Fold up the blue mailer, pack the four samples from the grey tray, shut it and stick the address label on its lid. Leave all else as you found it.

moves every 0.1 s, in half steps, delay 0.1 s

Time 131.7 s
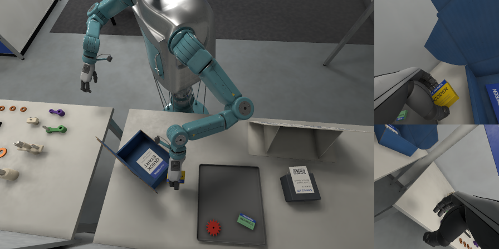C565 R365709412475597504468495406052t515513624i522580625m504580626e372672504 L476714293500600497514503599047t515484624i521423625m504423625e546675347

L416500557500538500500e476490468
L416500557500538502500
L416500557502538502500
L416500557502538500500
L414500557502540500500
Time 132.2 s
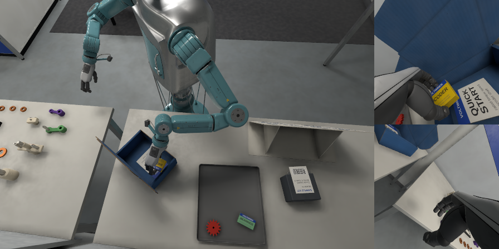C565 R365708412475597504468495406052t515513624i522580625m504580626e372671504 L456714306499600497544503590047t515484624i521423625m504423625e540673340

L420498552502536502500
L449498533500522502500
hold
L498500502
L500500500502500502500
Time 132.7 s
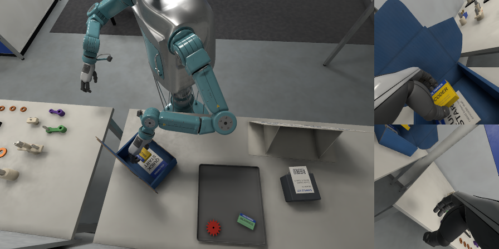C565 R365708412475597504468495406052t515513624i522580625m504580626e372671504 L440713317499600497564503577047t515484624i521423625m504423625e530675335

hold
hold
L498536498
L495572495t500479496
L493588495
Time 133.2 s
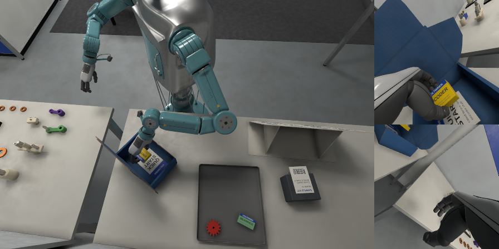C565 R365708412475597504468495406052t515513624i522580625m504580626e372671504 L440719316498600498564502577047t515484624i521423625m504423625e530678337

L493582495
L494566499
L498546500t500484498i500510499m501506499
L500522500t500495500i500503500m500502500
Lt500501500i500499500m500499500
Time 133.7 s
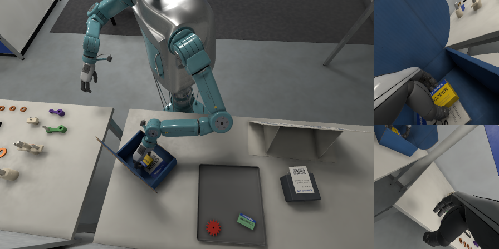C565 R365708412475597504468495406052t515513624i522580625m504580626e372671504 L439736316498600498564503577047t514485624i521423625m504422625e529684342

Lt500501500
L500502500t500501500i500498500m500498500
Lt500502500i500498500m500498500
Lt501505500i500494500m500494500
Li500495500m500495500
